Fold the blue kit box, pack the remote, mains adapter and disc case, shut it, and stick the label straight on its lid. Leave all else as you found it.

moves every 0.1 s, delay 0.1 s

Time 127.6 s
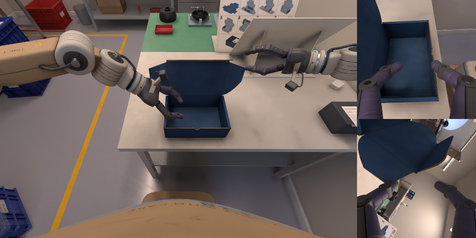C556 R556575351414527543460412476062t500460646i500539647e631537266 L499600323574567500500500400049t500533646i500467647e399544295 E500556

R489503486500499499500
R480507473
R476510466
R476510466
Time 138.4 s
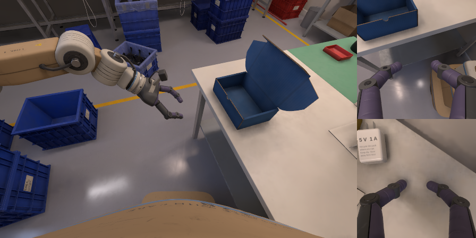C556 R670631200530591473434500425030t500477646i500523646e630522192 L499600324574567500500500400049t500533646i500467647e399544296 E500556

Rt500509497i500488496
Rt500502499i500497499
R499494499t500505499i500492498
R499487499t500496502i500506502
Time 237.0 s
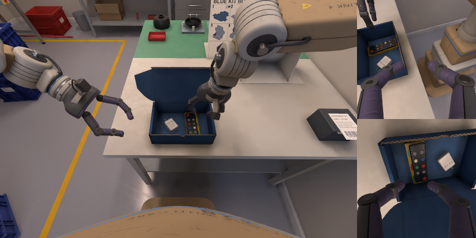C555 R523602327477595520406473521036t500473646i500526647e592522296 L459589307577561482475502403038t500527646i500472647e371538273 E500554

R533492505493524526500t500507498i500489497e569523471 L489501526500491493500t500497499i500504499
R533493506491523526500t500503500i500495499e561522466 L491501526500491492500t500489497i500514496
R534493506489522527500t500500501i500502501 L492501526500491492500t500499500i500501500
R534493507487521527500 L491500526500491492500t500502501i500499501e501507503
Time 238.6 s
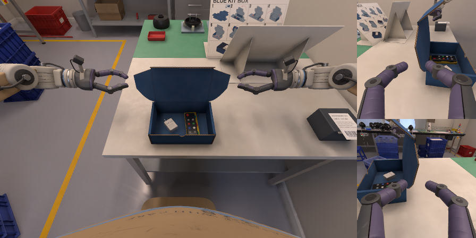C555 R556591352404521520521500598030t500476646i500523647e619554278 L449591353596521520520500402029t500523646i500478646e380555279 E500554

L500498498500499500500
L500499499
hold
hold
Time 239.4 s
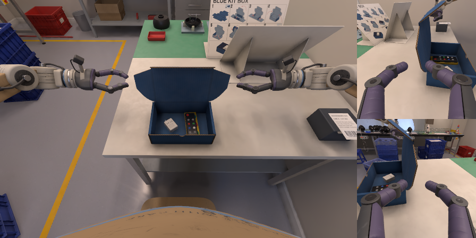C555 R555591353404521521521500598030t500476646i500523647e619555278 L449591353596521520521500402029t500523646i500478646e379556279 E500554

hold
hold
R486498498500502500500t500504499i500495499 L512499499500499499500t500497499i500503499
R473498498500504500500t500510497i500486496 L525500500500497499500t500491497i500512496
R469498497500504500500t500505500i500495500 L531500499500496500500t500495500i500504500
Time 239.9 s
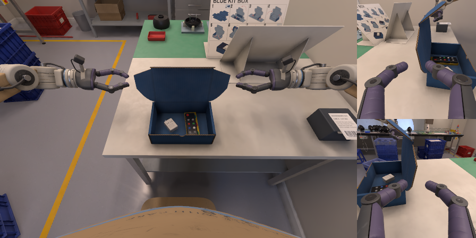C555 R551591353405521522523500597026t500478646i500521646e619556277 L453591353595521521522500402027t500522646i500479646e380558279 E500554

R473498498500504500500t500503501i500497501 L527499498501495500500t500497501i500502501
R483498498500503500500t500502502i500499502 L516498498t500499501i500500502
R493498498t500504500i500496500 L506498498t500496500i500503501
Rt500505500i500495500 Lt500496500i500504500
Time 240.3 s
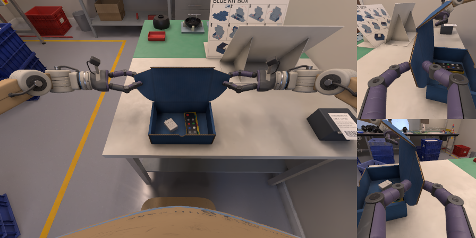C555 R542591353406521527527500596014t500484646i500515647e619559276 L462591353594520526527500404017t500517646i500484646e381560278 E500554

R500499498501502500500t500506500i500495500 L500499498500498500500t500496500i500504500
R499500493501514500500t500505500i500495500e515507479 L501500493500486500500t500496500i500505500e486507481
R497500487500526500500t500505500i500495500 L502501487500474500500t500496500e476513465
R496497482500532501500t500505500i500499500 L503497482501468500500t500496500i500505500
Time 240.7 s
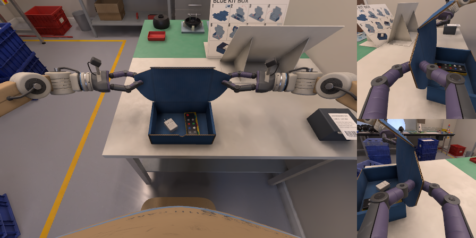C555 R542592351410522539540500592003t500491646i500510647e625562267 L462592352590521538539500408007t500511646i500488646e375563270 E500554

R495496481501534501500t500508496i500486494 L505496481501467499500t500496500i500505500
R492496481501532501500t500515491i500473485 L508496481501468499500t500498501i500500499
R490497480500530501500t500520487i500464476 L510497480500469499500t500493496i500514493
R488497482501525501500t500518489 L512497481500474499500t500486492i500528484
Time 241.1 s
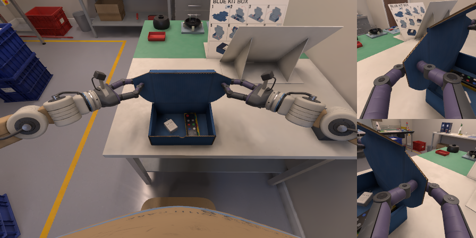C555 R540591346437521575577499564000t500495644i500510647e627569257 L464591346563520575576501435004t500507646i500487648e374573261 E500554

R486498482501522500500i500464477e473540500 L514498482500479499500t500482489i500538477
R484499484500517500500t500517491e464545501 L516499484500483500500t500485491e543547496
R482500486499514500500e455549498 L517500486500486500500i500535478e552548494
R482501489500511500500t500518490i500467479 L518501488500489500500t500486492e556544492
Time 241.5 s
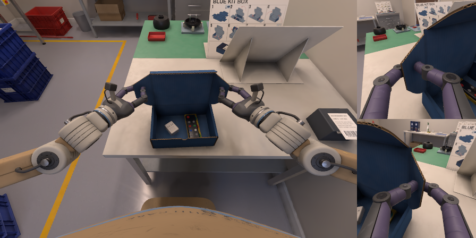C555 R536591340461521590592500540000t500495645i500508646e615586256 L469591340540521589591500459000t500504643i500490646e389591259 E500554

R482501490500508500500 L518501491501491500500e554535491
R483502493500505500500t500521488i500470482 L517502493
R484502495 L516501495
R487505492 L511503493t500484491i500532480
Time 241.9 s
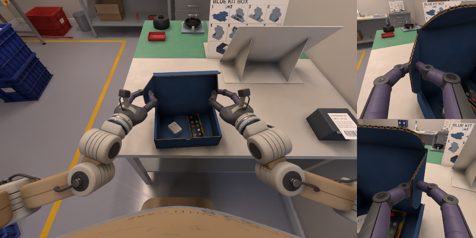C555 R530591337470521593595501530000t500492646i500507645e599598254 L474592337531520593595500468000t500505644i500492645e405601256 E500554

R490508488 L507506490i500530482
R493511484 L504511485
R494515481 L503515483
R494518480t500523486 L502518482
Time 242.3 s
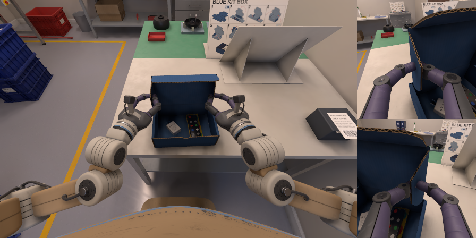C555 R529594333471520594596500529000t500492646i500507645e596602249 L476594333531519593595500469000t500506645i500493644e407604251 E500554

R494518481 L501519483
R497518483 L502520483t500481489
R498519485 L501521485
R498519487e508498493 L500522488
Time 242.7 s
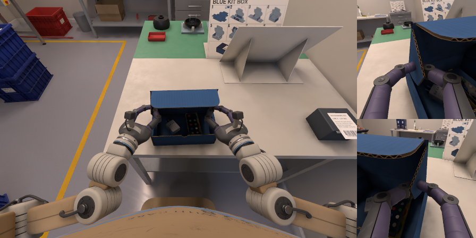C555 R529602326471521594596500529000t500493646i500507645e598603241 L476601326530519593595500469000t500507645i500493644e406605244 E500554

R498517490t500517491i500475487 L499520491
R498510494t500506497i500491496 L500513494
Rt500499500i500501500 L500507497t500480488i500528484
Rt500497500i500504500
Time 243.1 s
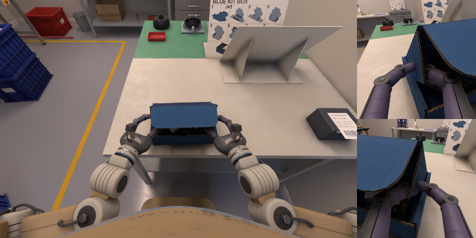C555 R529608322471521593595500530000t500492646i500508645e599602240 L475607323531519593595500469000t500507645i500493644e404605241 E500554

Rt500495500i500505500
Rt500487500i500513501
Rt500489500i500513501
Rt500493500i500512501
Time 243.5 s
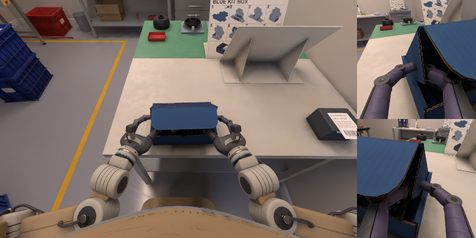C555 R528608322470521593595500531018t500483646i500517646e600602240 L475608323531519593595500469000t500507645i500493644e404605241 E500554

Ri500504500
Ri500498500
Ri500496500
hold
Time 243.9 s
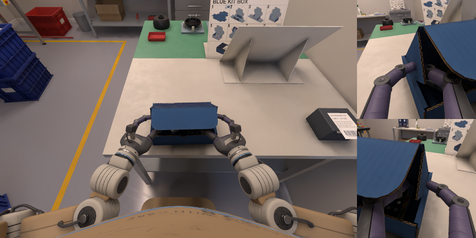C555 R528608322470521593595500531027t500479646i500523647e600602240 L475608323531519593595500469000t500507645i500494644e404605241 E500554

R500499498i500498500 Lt500479487i500527485
R500499491
R500499483
R503499477
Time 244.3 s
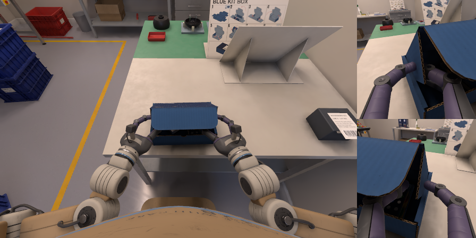C555 R528608320470521593595500531025t500479646i500520647e600603237 L475608323531519593595500469000t500507645i500493644e404605241 E500554

R510498477500499500500t500494500i500506500
R524494486498492498500t500483500i500518500
R535488498496485496500t500478500i500522500
R537478509495478495500
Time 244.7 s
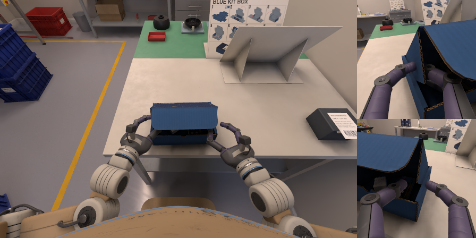C555 R537606313460525588591498541053t500464647i500534647e617591237 L476608323531519593595500469000t500507645i500494644e404605241 E500554

R532471515494475495500
R524465511492473494500
R512460501491471493500
R500459499491469493500 Lt500478487i500526486
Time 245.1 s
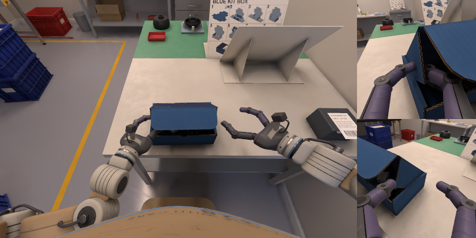C555 R545594317437534570573497568070t500456646i500543647e638552243 L475608323530519593595500469000t500507645i500494644e403605241 E500554

R491460506492468494500
R479469511493468496500
R466482511494468497500
R457494510494469499500e464510569
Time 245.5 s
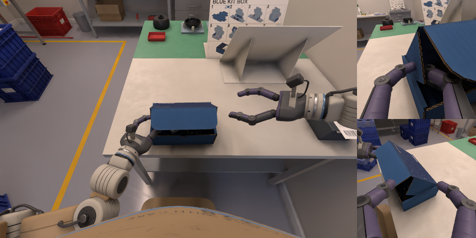C555 R539581318416544532536501593071t500456646i500543647e634550259 L475608323530520593595500469000t500507645i500493644e403605241 E500554

R454503508495470500500e457505565
R454507505497479500500
R455509503499490499500
R468506501
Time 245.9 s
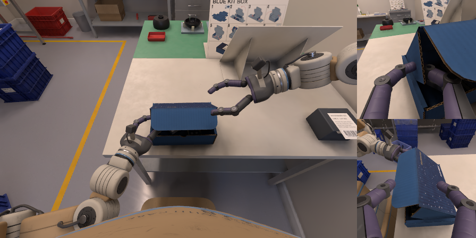C555 R520583320411545497500507600071t500456646i500543647e618553280 L475608322531520593595500469000t500507645i500493644e404605240 E500554

R485502500
L501500499
hold
hold
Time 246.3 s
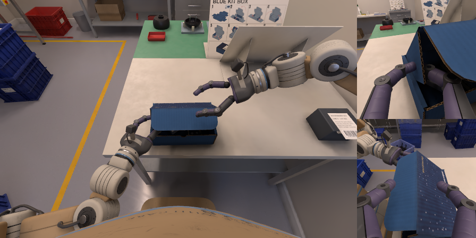C555 R514585321411546497500507600071t500456646i500543647e615554282 L475608322531520593595500469000t500507645i500493644e404605240 E500554

hold
R500499499
hold
Lt500478486i500525487
hold
R500499500
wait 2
R499499501 L500500501 B498500500
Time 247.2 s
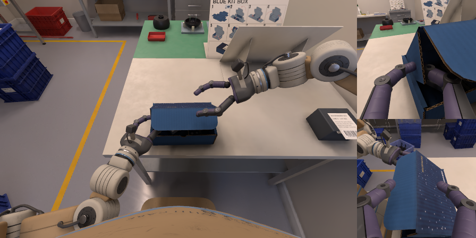C555 R514585321411546497500507600071t500456646i500543647e615554282 L475608322531520593595500469000t500507645i500493645e404605240 E500554

R499499504 L500500504 B495500500
R499498506 L500500507e499497512 B493500500
R500498508 L501500509 B491500500
R500499511 L501500511 B488500500
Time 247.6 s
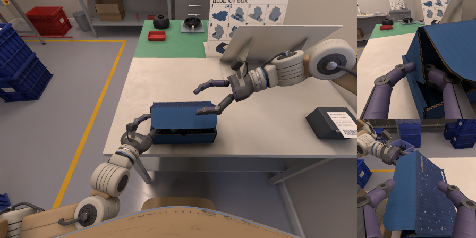C555 R514585324411545497500506600071t500456646i500543647e614553283 L475608325531520593595500469000t500507645i500493645e404604243 E500554

R500499512 L500500513 B486500500
R499498513 L500500513 B485500500
R499499514 L500500514 B485500500
R499499513 L500500514 B485500500
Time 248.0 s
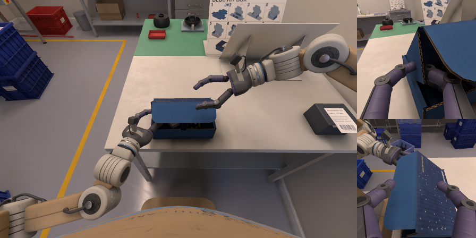C555 R514585329411545497500507600071t500456646i500543647e610552286 L476608330531520593595500469000t500507645i500493645e403603247 E500554

R500499512 L501500513 B485500500
R500498511 L501500511 B487500500
R500498510 L500500509 B489500500
R499499508 L500500507 B491500500
